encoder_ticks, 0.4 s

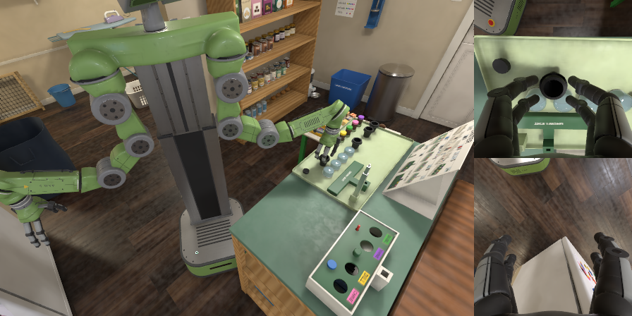R joints 75 -9 51 76 105 165 36, 188 -583 106, 0 0 -100, 100 -10 0, 126, tips 18 -74 147, 18 74 147, -18 74 147, -18 -74 147. L joints 86 -7 56 58 128 137 -19, 108 627 66, 0 0 -100, -49 87 0, 46, tips 19 31 146, 18 -31 147, -18 -31 147, -18 30 147. Torso joints 685. Base. Camera 814 79 853, -72 11 -69, 23 97 -8
2896,1950,2631,2907,3246,3922,2462,126,18,-74,147,18,74,147,-18,74,147,-18,-74,147,3029,1964,2689,2713,3505,3609,1833,46,19,31,146,18,-31,147,-18,-31,147,-18,30,147,685,0,0,2048

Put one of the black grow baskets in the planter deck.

2896,1950,2631,2907,3246,3921,2462,126,18,-74,147,18,74,147,-18,74,147,-18,-74,147,3029,1964,2675,2719,3517,3593,1845,43,19,28,146,18,-28,147,-18,-28,147,-18,28,147,685,0,0,2048
